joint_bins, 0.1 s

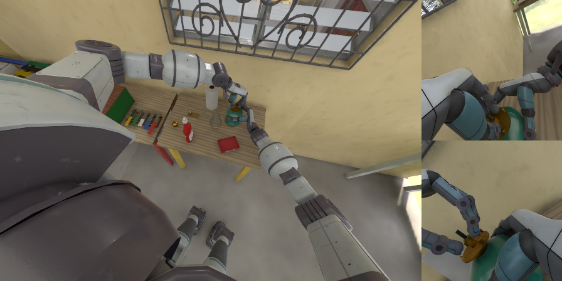R joints 49 13 -67 61 9 9 109, 722 210 84, 1 96 -26, 100 -2 -1, 99, tips 21 -9 153, 29 111 155, 6 109 155. L joints 77 52 -87 93 67 -34 7, 714 209 164, 0 -1 -100, -77 64 0, 18, tips 22 -39 153, 34 -77 154, 9 -78 154. Torso joints 529. Base. Camera 130 33 835, 39 24 -89, 52 -85 0

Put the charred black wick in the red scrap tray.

128 128 128 128 128 128 128 180 128 128 128 128 128 128 128 128 128 128 128 128 128 128 128 128 33 127 135 130 128 125 129 128 125 129 128 128 128 128
